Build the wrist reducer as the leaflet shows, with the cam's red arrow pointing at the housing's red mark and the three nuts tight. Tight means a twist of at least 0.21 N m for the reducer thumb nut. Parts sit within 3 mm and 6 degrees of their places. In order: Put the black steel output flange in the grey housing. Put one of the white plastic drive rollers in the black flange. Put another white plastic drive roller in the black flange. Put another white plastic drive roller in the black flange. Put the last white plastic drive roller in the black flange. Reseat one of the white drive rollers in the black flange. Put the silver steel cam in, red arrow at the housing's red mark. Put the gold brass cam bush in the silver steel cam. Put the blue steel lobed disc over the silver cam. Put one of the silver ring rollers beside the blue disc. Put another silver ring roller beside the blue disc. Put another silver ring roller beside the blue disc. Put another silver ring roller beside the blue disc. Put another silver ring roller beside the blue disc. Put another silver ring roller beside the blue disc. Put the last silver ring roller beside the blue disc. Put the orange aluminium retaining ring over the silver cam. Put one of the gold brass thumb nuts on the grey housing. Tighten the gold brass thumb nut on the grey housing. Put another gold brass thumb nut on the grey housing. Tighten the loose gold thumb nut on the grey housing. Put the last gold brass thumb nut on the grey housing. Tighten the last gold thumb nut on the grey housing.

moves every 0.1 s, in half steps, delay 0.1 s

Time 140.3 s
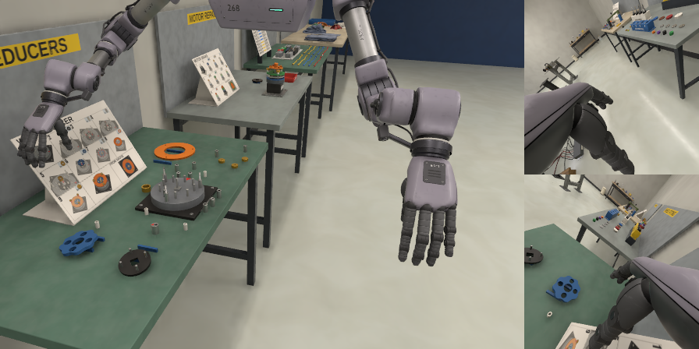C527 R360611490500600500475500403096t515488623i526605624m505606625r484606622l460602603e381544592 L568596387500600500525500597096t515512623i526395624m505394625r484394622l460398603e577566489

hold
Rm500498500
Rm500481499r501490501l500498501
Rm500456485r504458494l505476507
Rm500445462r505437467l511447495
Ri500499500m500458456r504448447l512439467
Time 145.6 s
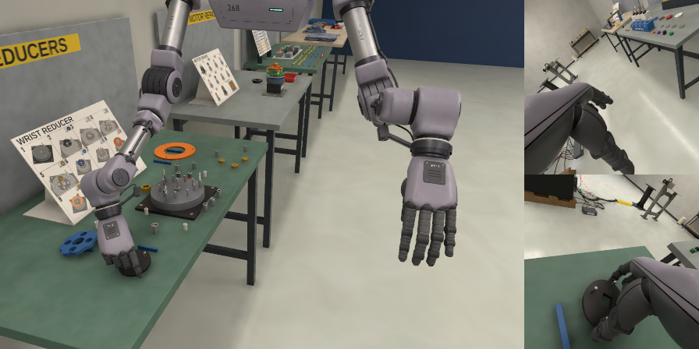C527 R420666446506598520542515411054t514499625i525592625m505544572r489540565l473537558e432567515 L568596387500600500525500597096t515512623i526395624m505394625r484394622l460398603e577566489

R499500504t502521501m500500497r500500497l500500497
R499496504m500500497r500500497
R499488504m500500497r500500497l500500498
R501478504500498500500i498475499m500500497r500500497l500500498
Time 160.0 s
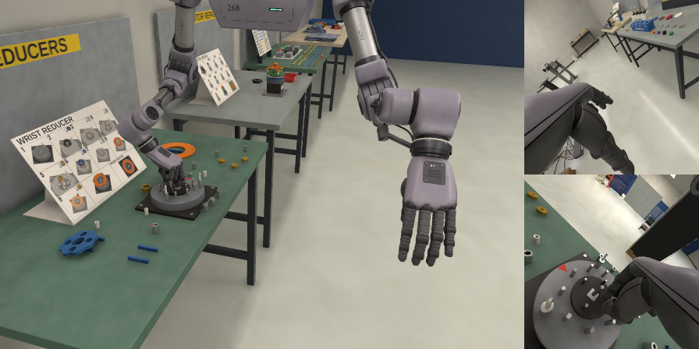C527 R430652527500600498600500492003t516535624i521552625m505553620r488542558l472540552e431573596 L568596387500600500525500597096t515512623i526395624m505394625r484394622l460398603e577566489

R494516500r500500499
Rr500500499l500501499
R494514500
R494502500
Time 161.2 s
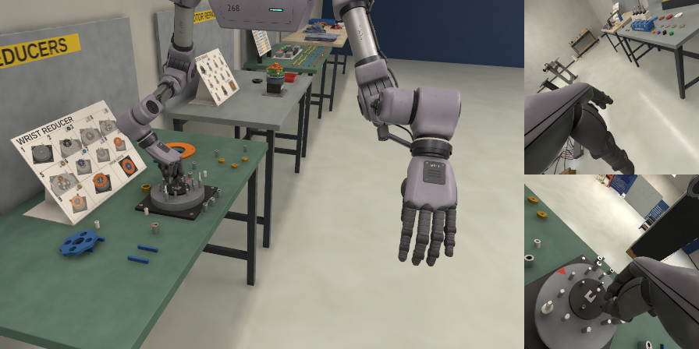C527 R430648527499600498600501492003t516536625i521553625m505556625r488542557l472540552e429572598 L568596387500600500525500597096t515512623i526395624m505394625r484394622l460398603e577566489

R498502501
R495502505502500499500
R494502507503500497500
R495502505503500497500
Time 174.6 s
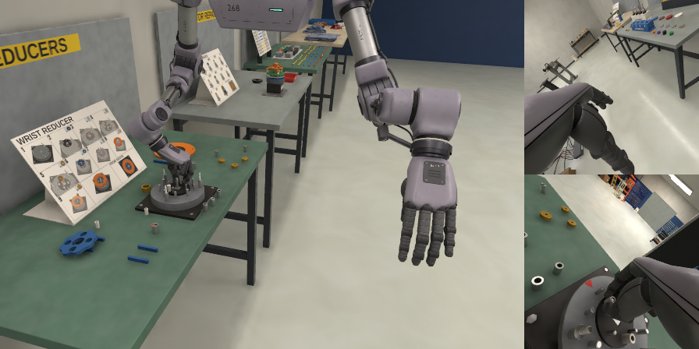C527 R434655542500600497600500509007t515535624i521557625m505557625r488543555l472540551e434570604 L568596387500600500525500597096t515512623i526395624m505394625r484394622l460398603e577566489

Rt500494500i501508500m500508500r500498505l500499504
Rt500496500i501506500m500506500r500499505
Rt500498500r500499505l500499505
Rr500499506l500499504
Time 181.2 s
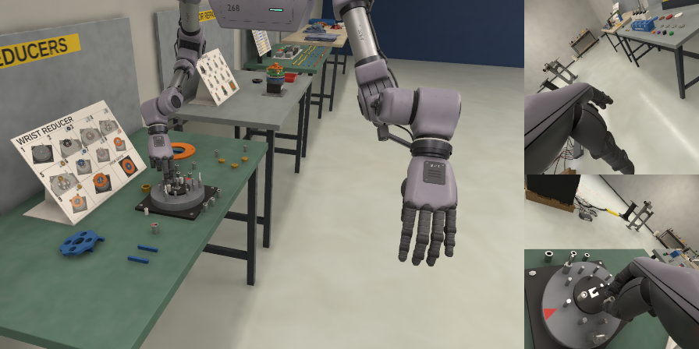C527 R425648536500600500535500406003t515537624i521555625m505555626r488542556l472540551e435556622 L568596387500600500525500597096t515512623i526395624m505394625r484394622l460398603e577566489

R500500500496500499500
R500504502494500500500
R499508504496500501500
R500512500
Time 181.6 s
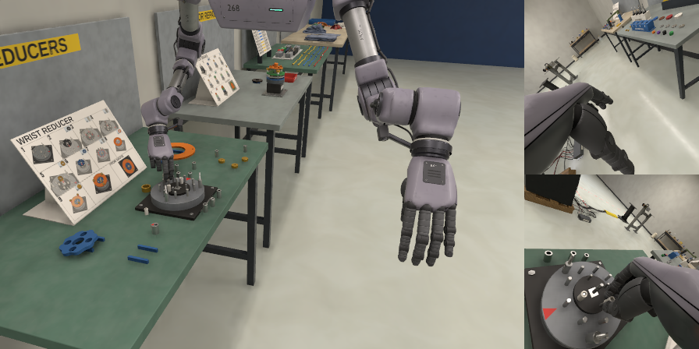C527 R425649536499600497535497406003t515537624i521555625m505555626r488542556l472540551e435555623 L568596387500600500525500597096t515512623i526395624m505394625r484394622l460398603e577566489

R500518498
R500524498
R500522500
R500516500
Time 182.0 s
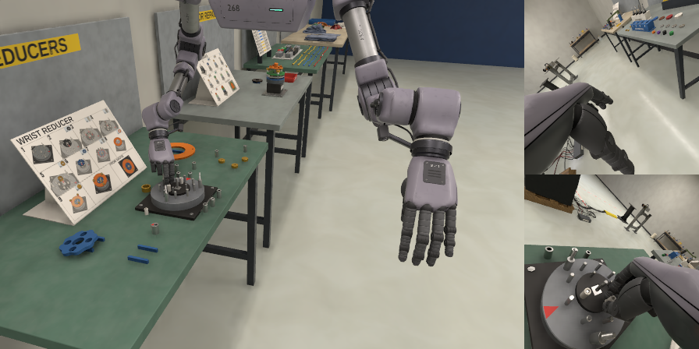C527 R425654536500600497535497406003t515537624i521555625m505555626r488542556l472540551e436558620 L568596387500600500525500597096t515512623i526395624m505394625r484394622l460398603e577566489

R500510502
hold
R500500500
hold
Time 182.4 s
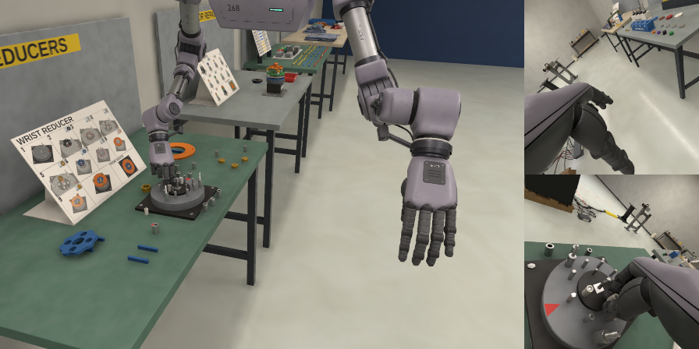C527 R425655536500600497535497406003t515537624i521556625m505555626r488542556l472540551e436558620 L568596387500600500525500597096t515512623i526395624m505394625r484394622l460398603e577566489

hold
hold
hold
hold
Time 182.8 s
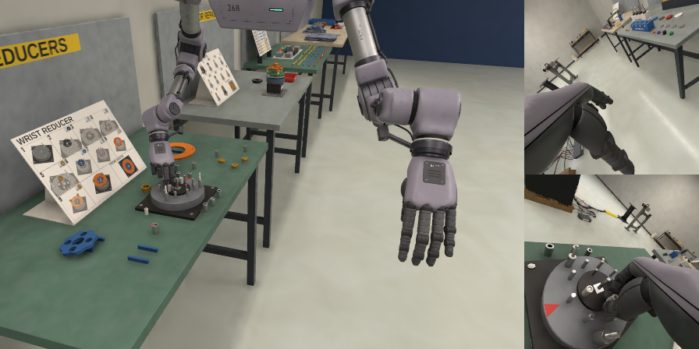C527 R425655536500600497535497406003t515537624i521556625m505555626r488542556l472540551e436558620 L568596387500600500525500597096t515512623i526395624m505394625r484394622l460398603e577566489

hold
hold
hold
Rt500507498i500497499m500497498r500501500
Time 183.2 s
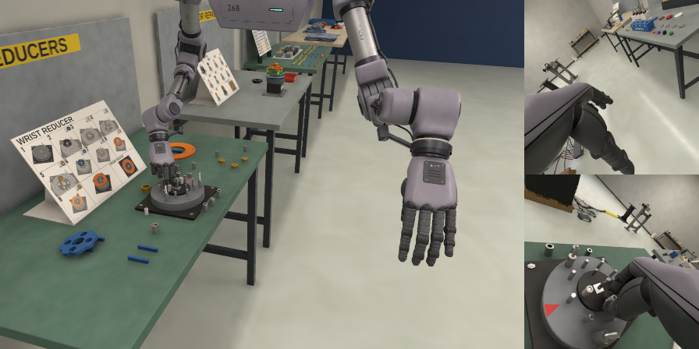C527 R425655536500600497535497406003t515537624i521556625m505555626r488542556l472540551e436558620 L568596387500600500525500597096t515512623i526395624m505394625r484394622l460398603e577566489

Rt500502500i500499500m500499500r500501500
Rt500499500i500501500m500501500r500499500
Rr500499500
Rt500499500i500501500m500501500
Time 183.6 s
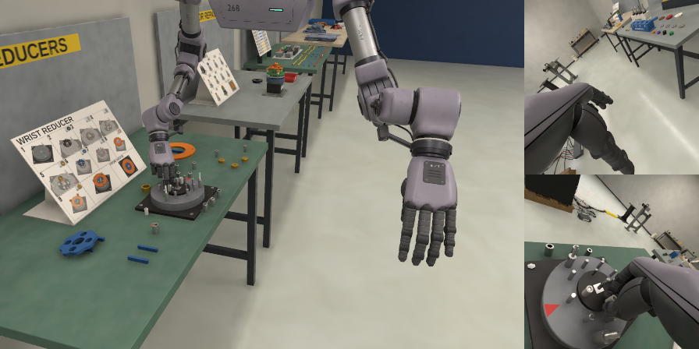C527 R425655536500600497535497406005t515536625i521557626m505556626r488542556l472540551e436558620 L568596387500600500525500597096t515512623i526395624m505394625r484394622l460398603e577566489

Ri500501500m500501500
Rt500497500i500503500m500503500
Rt500494499i501507499m500509499r500499503l500499502
Ri501507500r500499505l500499504
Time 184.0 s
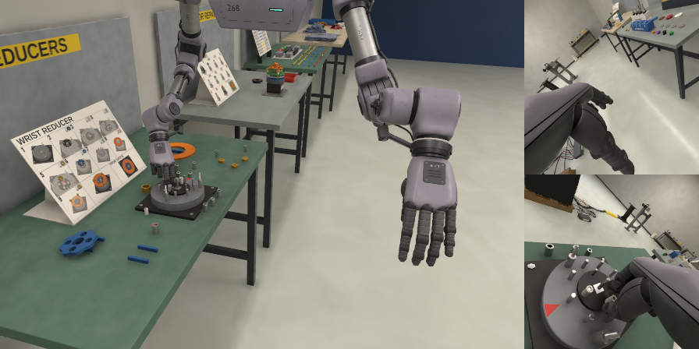C527 R425655536500600497535497406012t515533625i522560625m505559626r488542556l472540552e436558620 L568596387500600500525500597096t515512623i526395624m505394625r484394622l460398603e577566489

Ri500504500m500505500r500500506l501498505
Rr500499506l500499505
Rr500499505l500499504
R500496500
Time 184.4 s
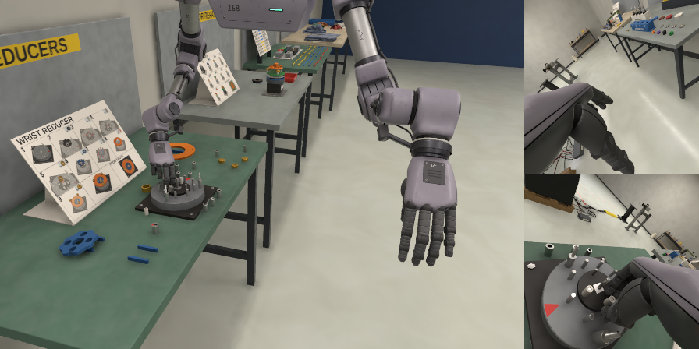C527 R425655536500600497535497406020t514529624i522564625m505564625r489540564l473538558e436558620 L568596387500600500525500597096t515512623i526395624m505394625r484394622l460398603e577566489

R500478500r500500502
R500458500l500500501
R500442502
R500438500
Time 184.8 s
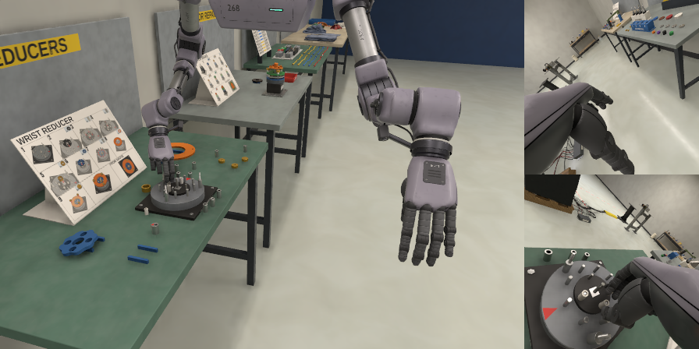C527 R425647536499600497535497406020t514529624i522564625m505564625r489540566l473538559e434554624 L568596387500600500525500597096t515512623i526395624m505394625r484394622l460398603e577566489

R500450500
R500468500
R500484500
hold
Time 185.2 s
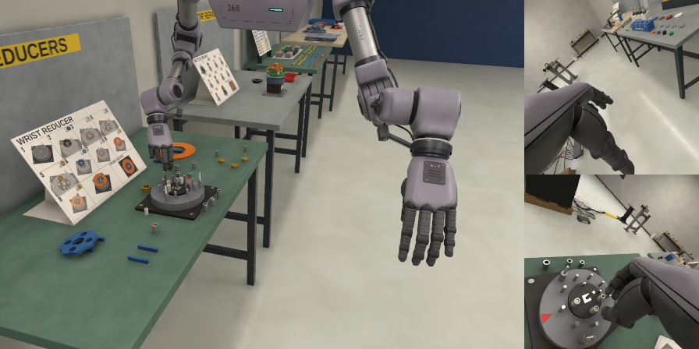C527 R425639536500600497535497406020t514529624i522564625m505564625r489540566l473538560e432550627 L568596387500600500525500597096t515512623i526395624m505394625r484394622l460398603e577566489

hold
R500500500 B500501499
B499508494
B498522486
B497538476
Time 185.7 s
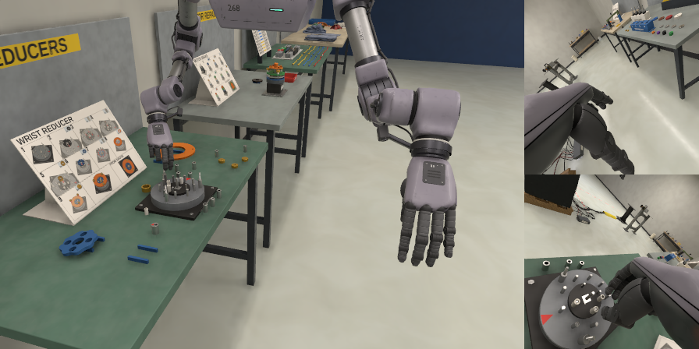C527 R425639537499600497534497406020t514529624i522564625m505564625r489540566l473538560e433550627 L567596386500600500526500597096t515512623i526395624m505394625r484394622l460398603e577566488

B496549469
B496554465
B496555464
B497550467
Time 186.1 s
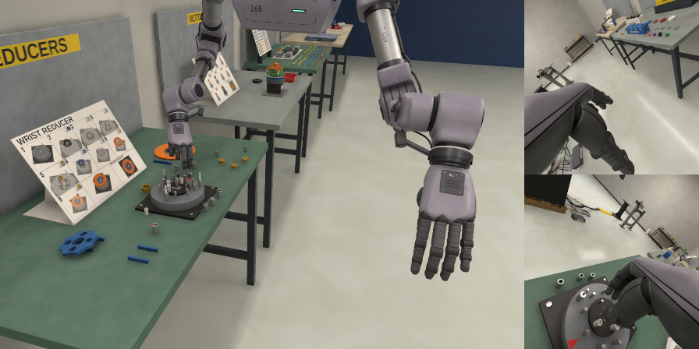C527 R446639540499600497525497403020t514529624i522564625m505564625r489540566l473538560e467550629 L572597376500600500535500594096t515512623i526395624m505394625r484394622l460398603e594566475

B498538475
B498524484
hold
hold
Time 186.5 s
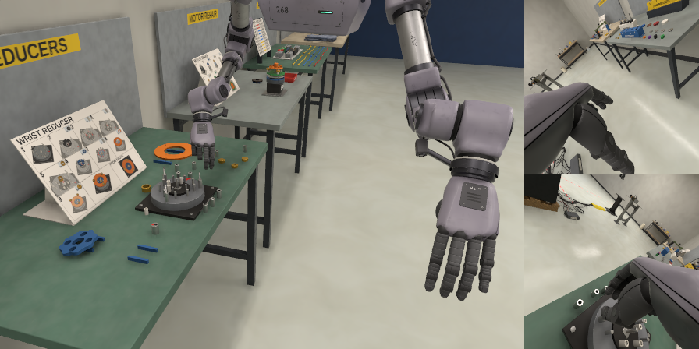C527 R460639541499600497518497402020t514529624i522564625m505564625r489540566l473538560e482550629 L575596369500600500541500591096t515512623i526395624m505394625r484394622l460398603e601566468

hold
hold
hold
hold
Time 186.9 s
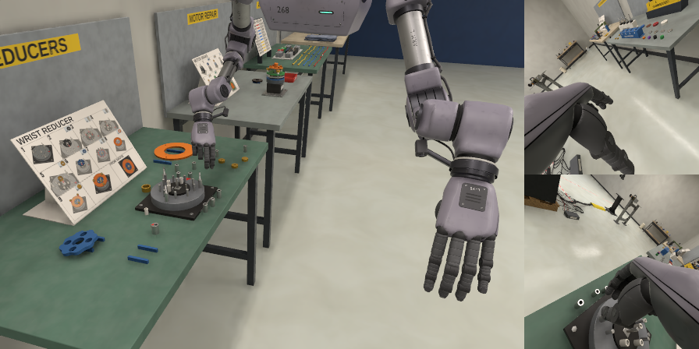C527 R460639541499600497518497402020t514529624i522564625m505564625r489540566l473538560e482550629 L574596369500600500541500591096t515512623i526395624m505394625r484394622l460398603e601566468

hold
R500496500
R495476497500506500500
R487458493500512500500
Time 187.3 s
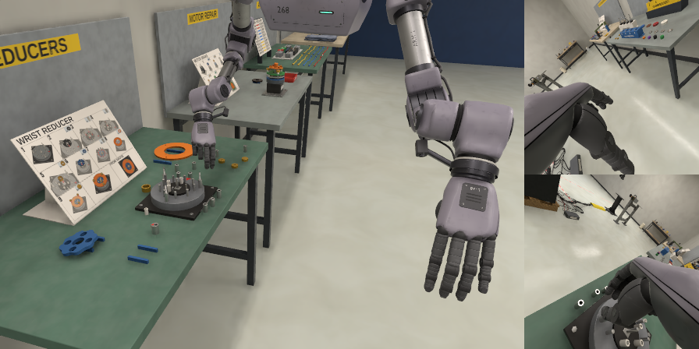C527 R459638541499600497518497402020t514529624i522564625m505564625r489540566l473538560e481549630 L574596369500600500541500591096t515512623i526395624m505394625r484394622l460398603e601566468

R478458488500522500500
R469468482500534500500
R467482477502538500500
R465492477502538500500
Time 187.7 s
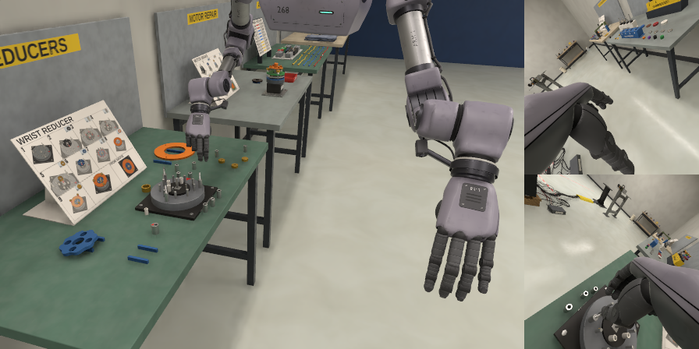C527 R455630538499600497502497400020t514529624i522564625m505564625r489540566l473538560e481547631 L574596369500600500541500591096t515512623i526395624m505394625r484394622l460398603e601566468

R463498476500538500500
R464502479500538500500
R464506479500538500500
R466508479502538500500
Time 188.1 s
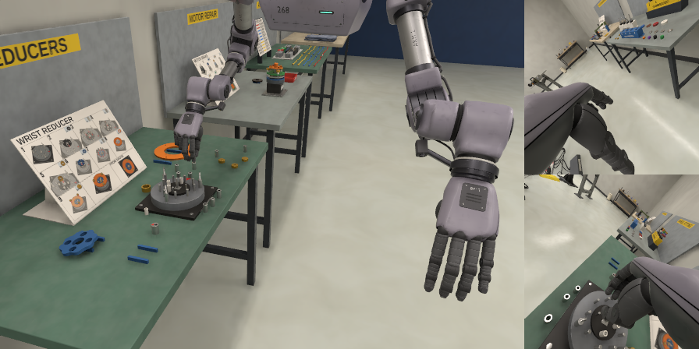C527 R447629533499600498473498404020t514529624i522564625m505564625r489540566l473538560e485553626 L574596369500600500541500591096t515512623i526395624m505394625r484394622l460398603e601566468

R464510479501538502500
R465512477500538502500
R464512479500538500500
R464514479502538500500
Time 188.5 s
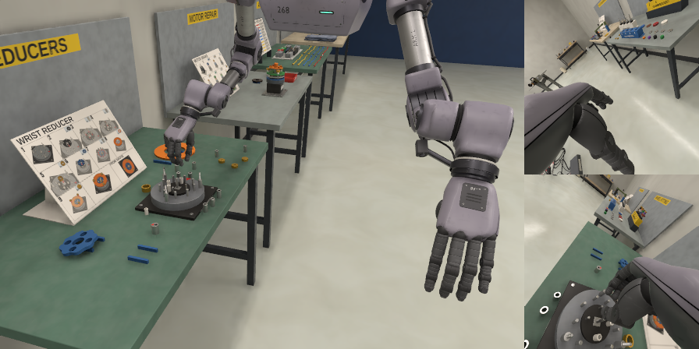C527 R438632528499600499444498417020t514529624i522564625m505564625r489540566l473538560e488562617 L574596369500600500541500591096t515512623i526395624m505394625r484394622l460398603e601566468

R465516477502536500500
R465518477500538500500
R464520479500538500500
R466522479502538500500
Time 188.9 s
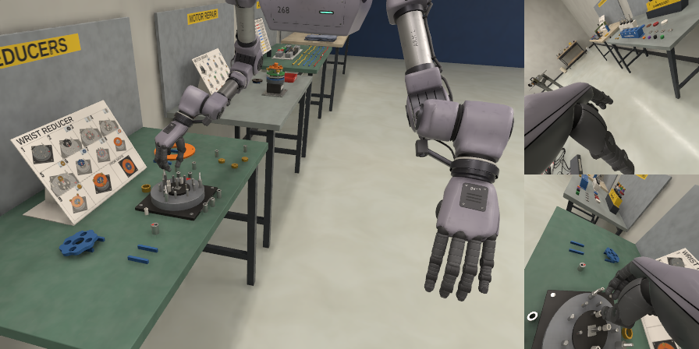C527 R431635524499600499425499434020t514529624i522564625m505564625r489540566l473538560e489567609 L574596369500600500541500591096t515512623i526395624m505394625r484394622l460398603e601566468

R464524479502538500500
R464526479500538500500
R464528479500538500500
R464530479500536500500
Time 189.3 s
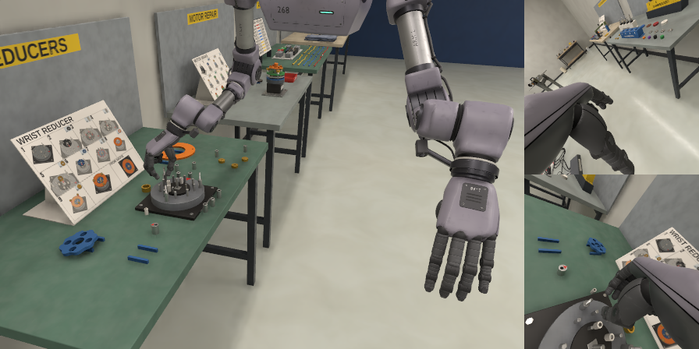C527 R423641519500600500408500461020t514529624i522564625m505564625r489540566l473538560e487575595 L574596369500600500541500591096t515512623i526395624m505394625r484394622l460398603e601566468

R465536477500536500500
R464542479500538500500
R468552480500536500500
R473556483502530500500
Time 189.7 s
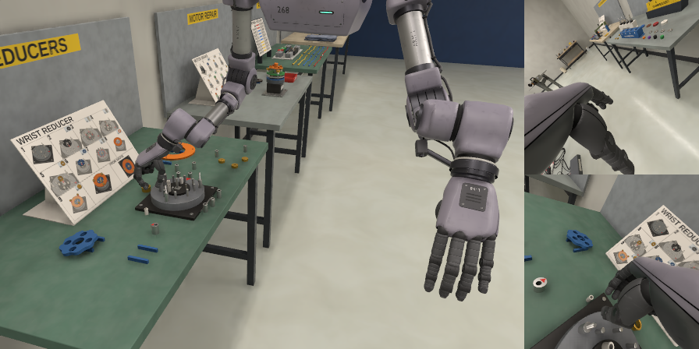C527 R416648515500600500401500485020t514529624i522564625m505564625r489540566l473538560e483579585 L574596369500600500541500591096t515512623i526395624m505394625r484394622l460398603e601566468

R482550489502518500500
R493536496
R498520501500502502500
R500506500
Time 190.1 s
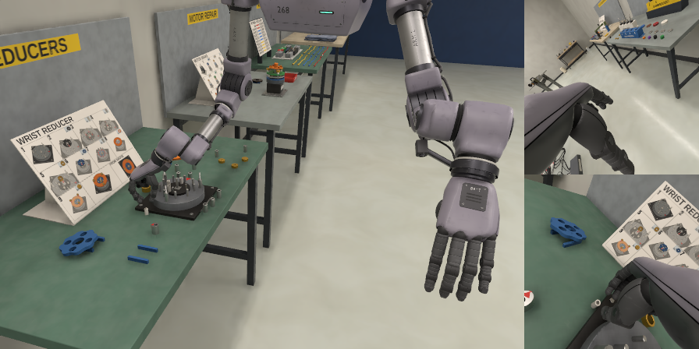C527 R412659512500600500400500500020t514529624i522564625m505564625r489540566l473538560e480581575 L574596369500600500541500591096t515512623i526395624m505394625r484394622l460398603e601566468

R500500500500500500500
R500500500
R500502498
R500514490
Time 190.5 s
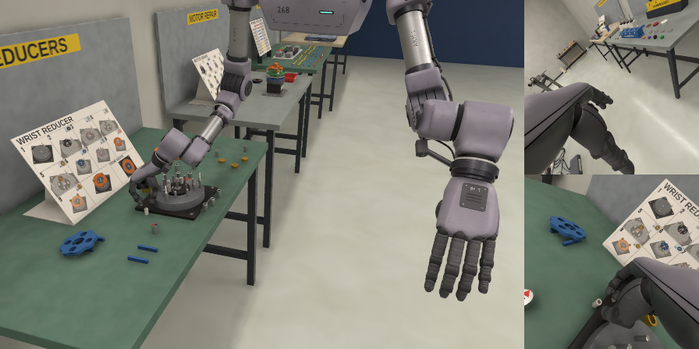C527 R412659512500600500400500500020t514529624i522564625m505564625r489540566l473538560e480581574 L574596369500600500541500591096t515512623i526395624m505394625r484394622l460398603e601566468

R502528482500498500500
R501532486
R501530494
R500520500
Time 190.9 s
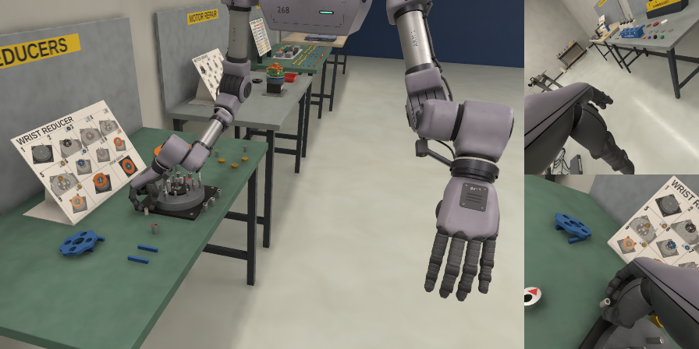C527 R412665509500600500400500499020t514529624i522564625m505564625r489540566l473538560e479581569 L574596369500600500541500591096t515512623i526395624m505394625r484394622l460398603e601566468

hold
Rt503501501
Rt503501501
Rt503500501i500499500m500498500
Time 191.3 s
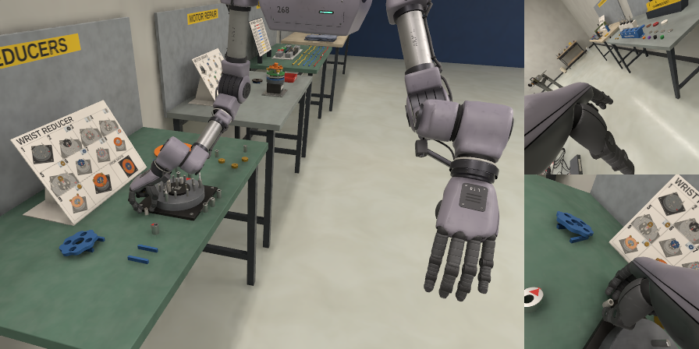C527 R411665509501600500400501499021t513528624i522564625m505564625r489540566l473538560e479581569 L574596369500600500541500591096t515512623i526395624m505394625r484394622l460398603e601566468

Rt502503501i500496500m500495500
Rt502504501i500496500m500495500
Rt502505500i500495500m500494500
R505514505t503506500i500495500m500494500
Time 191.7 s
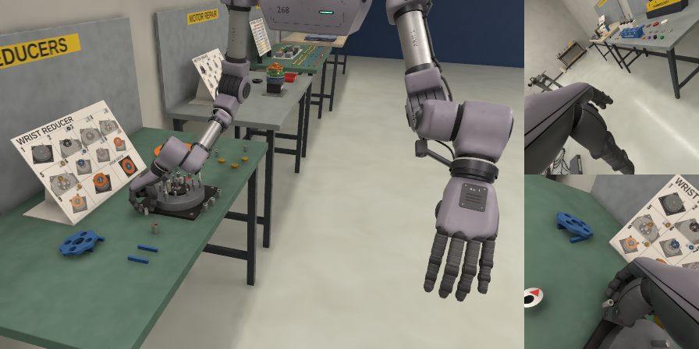C527 R411665509501600500400501499016t512529625i522560625m505560626r489540566l473538560e479581569 L574596369500600500541500591096t515512623i526395624m505394625r484394622l460398603e601566468

Rt503507500i500495500m500494500
Ri500495500m500494500
Rt503508500i500495500
Rt503505499i500497500m500498499
